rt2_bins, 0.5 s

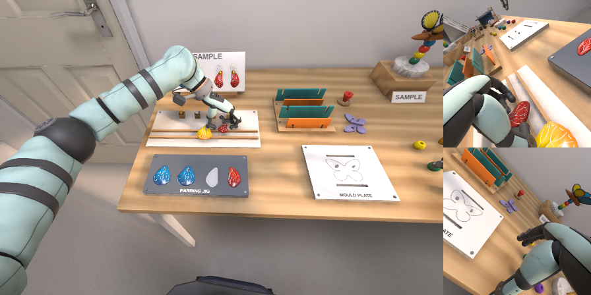R 419 -373 92, 0 0 -100, 100 0 0, 81, tips 13 -10 103, 18 89 104, 3 90 105. L 579 78 15, -26 -2 -96, -12 99 1, 23, tips 13 -14 90, 13 -64 91, 5 -36 63. Base. Head 9 38. Camera 224 12 425, 57 12 -81, 14 -99 -4

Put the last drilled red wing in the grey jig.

0 128 128 128 128 128 128 0 128 128 128 128 128 128 128 128 128 127 127 126 128 128 128 197 129 125 128 129 132 128 128 128 128 128 128 128 128 128
